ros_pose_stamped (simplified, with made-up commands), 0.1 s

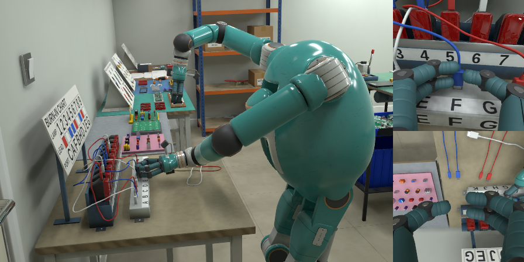R 427 -263 238, 19 1 -98, -1 100 0, 19, tips 0 -19 130, 12 17 131, -12 18 131. L 590 -24 62, 99 6 -11, 6 -100 -2, 7, tips 0 14 129, 12 -8 131, -12 -13 130. Base. Camera 513 1313 587, -10 -95 -29, -99 12 -4
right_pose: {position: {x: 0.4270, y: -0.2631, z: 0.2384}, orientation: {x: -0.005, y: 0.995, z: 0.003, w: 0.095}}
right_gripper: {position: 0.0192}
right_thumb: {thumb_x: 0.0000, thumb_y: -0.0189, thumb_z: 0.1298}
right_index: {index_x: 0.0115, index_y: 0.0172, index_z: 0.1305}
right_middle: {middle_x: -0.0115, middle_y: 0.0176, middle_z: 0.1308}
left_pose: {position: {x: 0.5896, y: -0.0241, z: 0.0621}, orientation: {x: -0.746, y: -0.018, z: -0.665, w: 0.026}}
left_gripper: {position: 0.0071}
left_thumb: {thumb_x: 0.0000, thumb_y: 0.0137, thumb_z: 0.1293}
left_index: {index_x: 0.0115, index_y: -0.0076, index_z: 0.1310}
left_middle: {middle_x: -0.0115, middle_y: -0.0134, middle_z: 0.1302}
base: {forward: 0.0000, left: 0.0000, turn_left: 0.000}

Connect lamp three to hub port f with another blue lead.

right_pose: {position: {x: 0.4273, y: -0.2631, z: 0.2384}, orientation: {x: -0.005, y: 0.995, z: 0.002, w: 0.095}}
right_gripper: {position: 0.0191}
right_thumb: {thumb_x: 0.0000, thumb_y: -0.0192, thumb_z: 0.1298}
right_index: {index_x: 0.0115, index_y: 0.0172, index_z: 0.1304}
right_middle: {middle_x: -0.0115, middle_y: 0.0181, middle_z: 0.1309}
left_pose: {position: {x: 0.5876, y: -0.0240, z: 0.0582}, orientation: {x: -0.740, y: -0.021, z: -0.672, w: 0.029}}
left_gripper: {position: 0.0000}
left_thumb: {thumb_x: 0.0000, thumb_y: 0.0003, thumb_z: 0.1208}
left_index: {index_x: 0.0115, index_y: 0.0038, index_z: 0.1234}
left_middle: {middle_x: -0.0115, middle_y: -0.0027, middle_z: 0.1245}
